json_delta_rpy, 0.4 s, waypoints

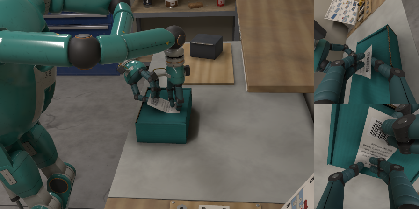R 588 -64 892, 0 0 -100, -36 93 0, 12, tips 0 -15 145, 12 14 146, -12 14 146. L 503 -49 911, 59 -64 -49, -65 -2 -76, 10, tips 0 15 145, 12 -12 146, -12 -12 147. Base. Camera 729 -1319 1602, -14 86 -49, 99 13 -6

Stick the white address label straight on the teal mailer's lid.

{"right": {"position": {"x": -0.1, "y": -0.6, "z": -10.8}, "rotation": {"roll": 0.0, "pitch": 0.5, "yaw": 0.1}, "grip": 0.11, "thumb": {"thumb_x": 0.0, "thumb_y": -0.3, "thumb_z": 0.4}, "index": {"index_x": 0.0, "index_y": 2.7, "index_z": 0.8}, "middle": {"middle_x": 0.0, "middle_y": 0.4, "middle_z": 0.2}}, "left": {"position": {"x": -2.6, "y": -0.1, "z": 2.9}, "rotation": {"roll": -0.1, "pitch": 0.1, "yaw": -0.2}, "grip": 0.12, "thumb": {"thumb_x": 0.0, "thumb_y": 2.4, "thumb_z": 0.4}, "index": {"index_x": 0.0, "index_y": -1.3, "index_z": 0.0}, "middle": {"middle_x": 0.0, "middle_y": -1.3, "middle_z": 0.0}}, "base": {"forward": -0.1, "left": 0.0, "turn_left": 0.0}}
